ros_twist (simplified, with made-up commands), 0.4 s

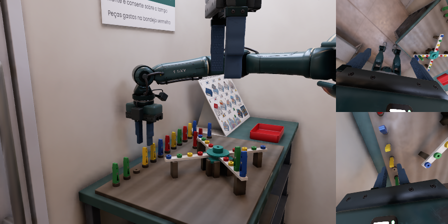R 581 -373 103, 0 0 -100, -86 50 0, 28. L 416 34 362, 0 0 -100, 0 -100 0, 110. Base. Camera 492 433 387, 2 -97 -23, -100 -1 -1

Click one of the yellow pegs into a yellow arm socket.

right_twist: {linear: {x: 0.001, y: 0.000, z: -0.050}, angular: {x: 0.00, y: 0.00, z: -0.04}}
right_gripper: {position: 0.028}
left_twist: {linear: {x: 0.000, y: 0.000, z: 0.000}, angular: {x: 0.00, y: 0.00, z: 0.00}}
left_gripper: {position: 0.110}
cmd_vel: {linear: {x: 0.000, y: 0.000}, angular: {z: 0.000}}
